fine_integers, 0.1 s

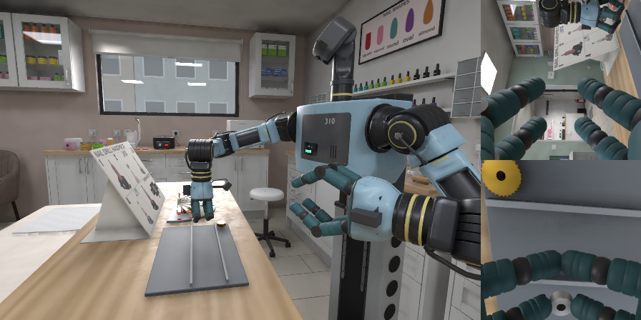R 450 -132 42, 0 0 -100, 17 99 0, 0, tips 19 -6 108, 19 7 108, -19 14 108, -19 -14 108. L 392 264 228, 34 -94 0, 0 0 -100, 24, tips 19 20 131, 19 -20 131, -19 -20 131, -19 20 131. Base. Camera 658 582 336, -42 -90 -13, -91 42 1
45028,-13237,4167,2636,31265,36,0,1855,-572,10835,1857,679,10821,-1857,1435,10803,-1857,-1433,10800,39228,26438,22792,-3506,20301,-20397,2385,1857,2028,13097,1857,-1977,13098,-1857,-1965,13112,-1857,1954,13080,0,0,0

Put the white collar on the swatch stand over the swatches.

43833,-20299,6876,-187,31406,-21,0,1855,-454,10703,1857,440,10597,-1857,1142,10662,-1857,-1140,10660,39238,26374,22800,-3503,20327,-20361,2428,1857,2033,13094,1857,-1971,13103,-1857,-1930,13106,-1857,1951,13071,12,12,3
